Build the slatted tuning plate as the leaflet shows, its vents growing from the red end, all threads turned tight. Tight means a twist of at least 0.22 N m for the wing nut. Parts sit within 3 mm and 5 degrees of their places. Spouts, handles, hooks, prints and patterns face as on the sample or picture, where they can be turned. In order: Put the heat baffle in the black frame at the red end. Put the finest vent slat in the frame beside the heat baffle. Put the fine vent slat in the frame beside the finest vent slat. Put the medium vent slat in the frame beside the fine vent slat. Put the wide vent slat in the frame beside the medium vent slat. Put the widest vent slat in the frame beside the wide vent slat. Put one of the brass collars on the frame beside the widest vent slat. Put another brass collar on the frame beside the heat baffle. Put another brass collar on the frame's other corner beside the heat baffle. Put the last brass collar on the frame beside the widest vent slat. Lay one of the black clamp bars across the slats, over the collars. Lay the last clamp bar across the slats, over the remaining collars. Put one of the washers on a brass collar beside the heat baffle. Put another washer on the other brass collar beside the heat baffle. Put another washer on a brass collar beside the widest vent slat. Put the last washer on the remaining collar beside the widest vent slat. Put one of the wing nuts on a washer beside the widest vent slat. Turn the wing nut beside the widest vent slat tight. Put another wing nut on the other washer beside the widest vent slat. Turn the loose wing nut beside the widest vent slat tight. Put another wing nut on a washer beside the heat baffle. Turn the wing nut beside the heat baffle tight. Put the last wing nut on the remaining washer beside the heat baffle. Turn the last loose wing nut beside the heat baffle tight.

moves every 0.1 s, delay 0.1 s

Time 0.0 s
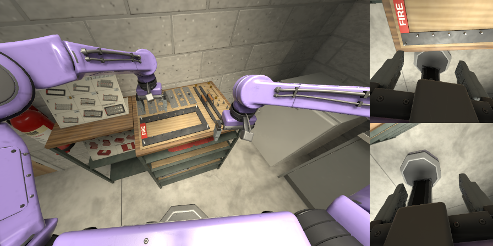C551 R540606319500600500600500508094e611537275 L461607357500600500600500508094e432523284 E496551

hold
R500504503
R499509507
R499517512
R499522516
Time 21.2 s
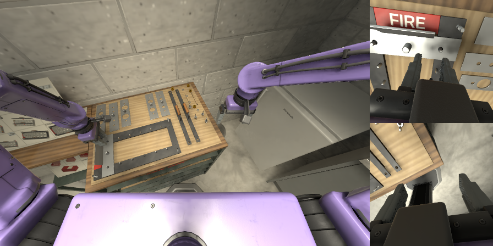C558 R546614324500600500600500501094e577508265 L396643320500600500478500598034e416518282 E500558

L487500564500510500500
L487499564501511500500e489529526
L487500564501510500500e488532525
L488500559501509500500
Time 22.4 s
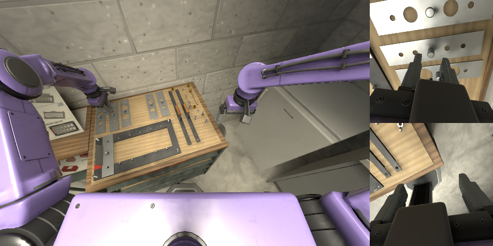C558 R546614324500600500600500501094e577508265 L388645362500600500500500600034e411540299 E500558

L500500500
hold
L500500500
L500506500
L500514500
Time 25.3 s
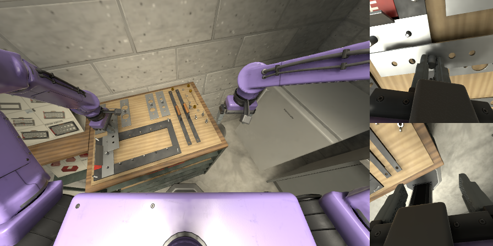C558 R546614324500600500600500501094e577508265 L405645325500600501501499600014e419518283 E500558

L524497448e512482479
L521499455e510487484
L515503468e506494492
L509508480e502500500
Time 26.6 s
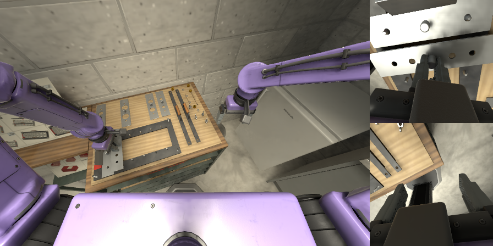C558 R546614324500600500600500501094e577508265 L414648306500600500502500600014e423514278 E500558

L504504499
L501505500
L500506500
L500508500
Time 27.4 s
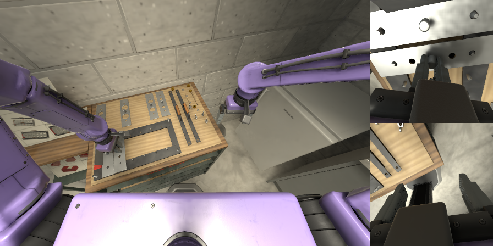C558 R546614324500600500600500501094e577508265 L415653306500600500502500600014e422517283 E500558

hold
hold
hold
L500499500
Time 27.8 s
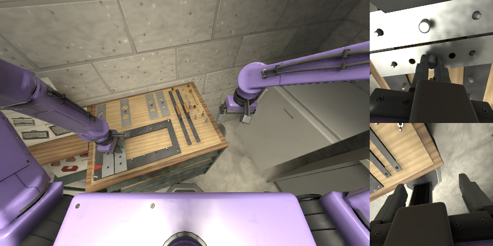C558 R546614324500600500600500501094e577508265 L415654306500600500502500600014e422518284 E500558

hold
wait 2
L500499500500500500514
L500500500
hold
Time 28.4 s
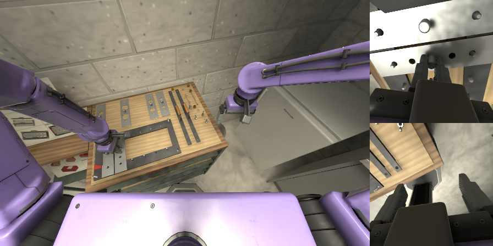C558 R546614324500600500600500501094e577508265 L415654306500600500502500600028e422518284 E500558

L500501500
hold
L500496500
L501489500500500500506
L504480506
L509473515
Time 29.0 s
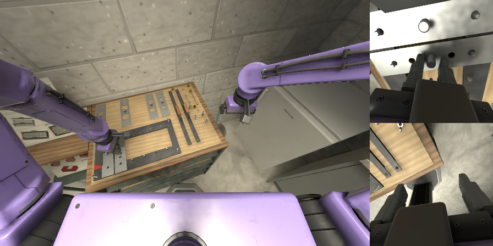C558 R546614324500600500600500501094e577508265 L415652306500600500502500600034e423516282 E500558

L516474529
L523481542
L528490551
L530496556
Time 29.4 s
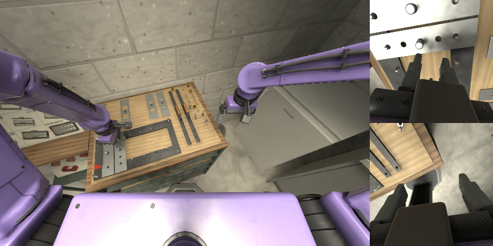C558 R546614325500600500600500501094e577508266 L420644315500600500502500600034e428514280 E500558

L530499556
L530500556
L530500555
L531500555
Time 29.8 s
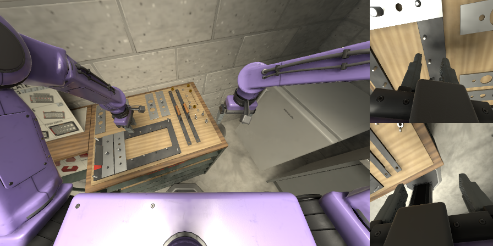C558 R546614324500600500600500501094e577508265 L432643337500600499502501600034e438521290 E500558

L531500556
L531500556e512528523
L530500556
L530500555
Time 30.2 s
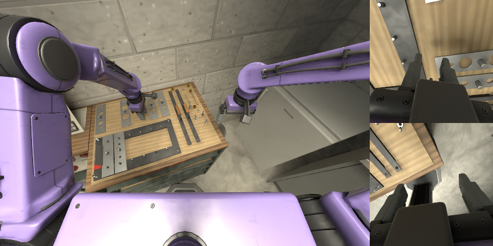C558 R546614324500600500600500501094e577508265 L443643357500600499502501600034e443531298 E500558

L529500555
L530500555
L527501552
L524501546
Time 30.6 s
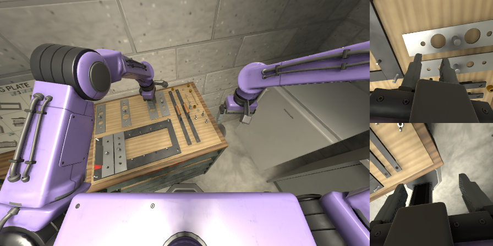C558 R546614324500600500600500501094e577508265 L453643376500600499502501600034e447547306 E500558

L517503535
L511505523
L505506512
hold
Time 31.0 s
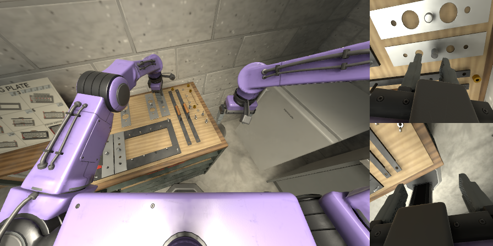C558 R546614324500600500600500501094e577508265 L460644388500600499502501600034e448561310 E500558

L500502502501501500500
hold
hold
L499501500
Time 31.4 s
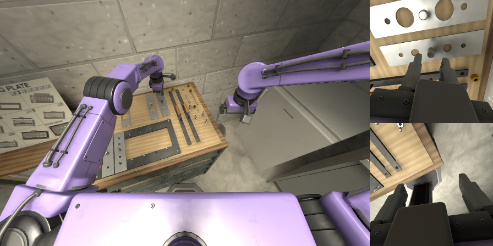C558 R546614324500600500600500501094e577508265 L460645389500600500503500600034e448562310 E500558

L499507499
L499515499500499500500
L499522499
L500525500
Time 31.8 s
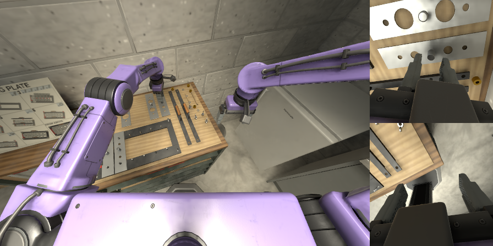C558 R546614324500600500600500501094e577508265 L460650388500600500502500600034e448565311 E500558

L500521500
L500516500
L500508500
hold
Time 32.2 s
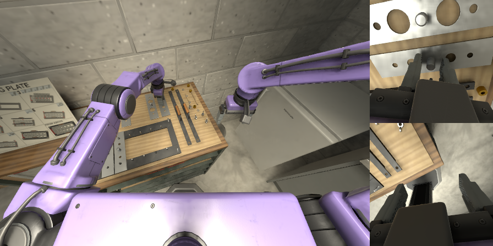C558 R546614324500600500600500501094e577508265 L460656388500600500502500600034e448570311 E500558

hold
L500500499500500500466
L500500500
hold
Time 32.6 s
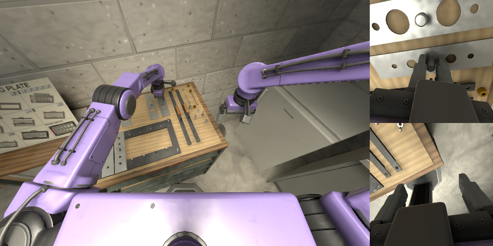C558 R546614324500600500600500501094e577508265 L459656388500600500502500600014e448569311 E500558

hold
L500499500
L500492500
L500482499
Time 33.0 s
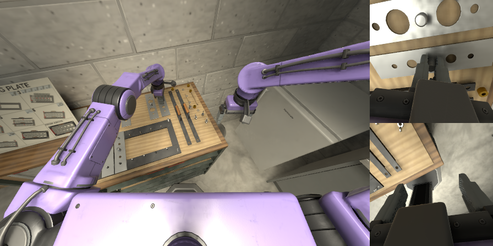C558 R546614324500600500600500501094e577508265 L459656388500600500502500600014e448569311 E500558

L497470493
L493463483
L486468466
L480478450
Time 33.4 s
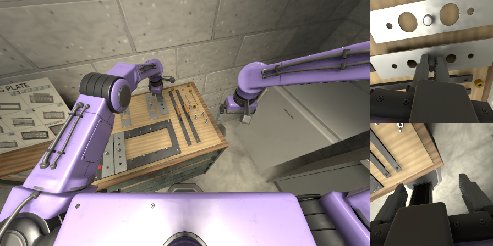C558 R546614324500600500600500501094e577508265 L457645383500600501502499600014e448553308 E500558

L475489439
L473495436
L473498436
L473499436
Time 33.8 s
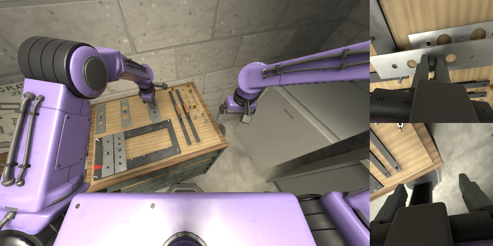C558 R546614324500600500600500501094e577508265 L450643365500600501502499600014e447536301 E500558

L474499436
L474499436
L474499436
L473499437
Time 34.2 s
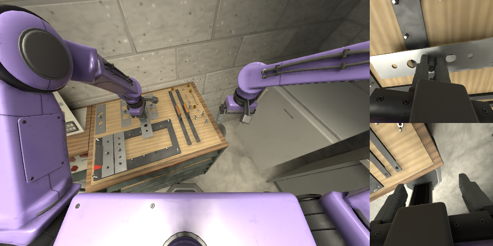C558 R546614324500600500600500501094e577508265 L440643340500600501502499600014e442521289 E500558

L473499437
L474499439
L477502444
L481505454
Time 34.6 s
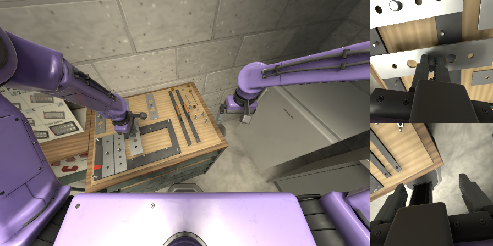C558 R546614324500600500600500501094e577508265 L432643321500600501502499600014e438515282 E500558

L488510470
L494513486
L499511496
hold
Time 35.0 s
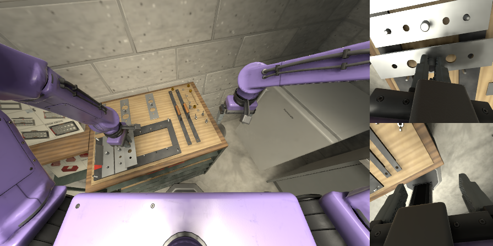C558 R546614324500600500600500501094e578508265 L428647311500600500502500600014e434513280 E500558

hold
L500498499
hold
hold
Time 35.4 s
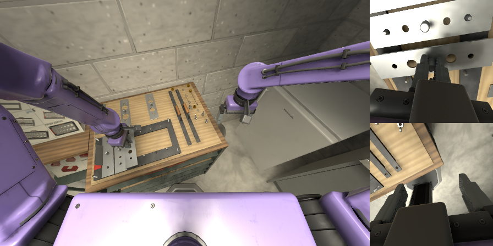C558 R546614324500600500600500501094e577508265 L428648311500600500502500600014e433514281 E500558

hold
L500502501
L500505501
L500507500
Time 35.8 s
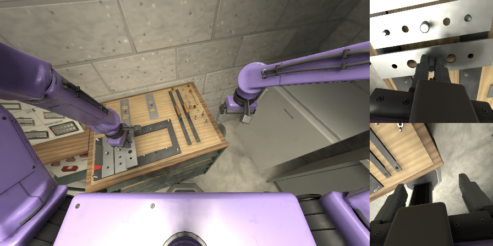C558 R546614324500600500600500501094e577508265 L427649311500600500502500600014e433515282 E500558

L500508500
L500508500
L500509500
L500508500
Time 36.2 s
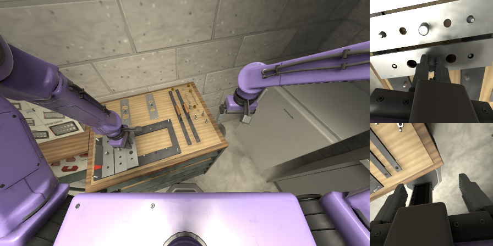C558 R546614324500600500600500501094e577508265 L427652311500600500502500600014e433517285 E500558

L500508499
hold
hold
hold
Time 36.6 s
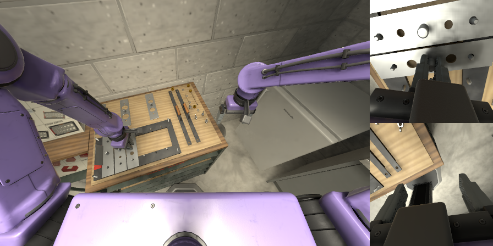C558 R546614324500600500600500501094e577508265 L427654311500600500502500600014e432519287 E500558

L500501500500500500514
hold
L500500500
hold
L500495500
